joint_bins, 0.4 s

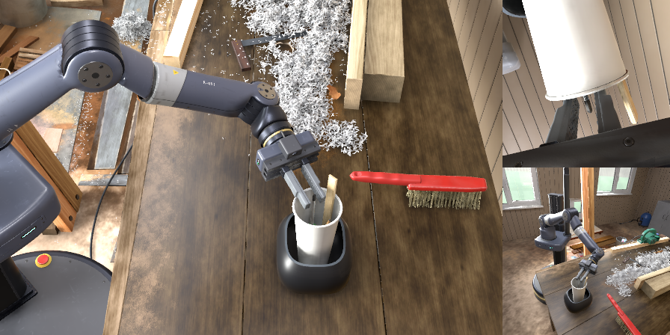R joints -61 72 47 -85 74 116, 567 480 195, 94 -28 -21, 29 96 0, 20. Torso joints 513. Camera 1046 -87 1165, -48 42 -77, 69 73 -3

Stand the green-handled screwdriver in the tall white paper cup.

126 126 129 129 130 128 47 128
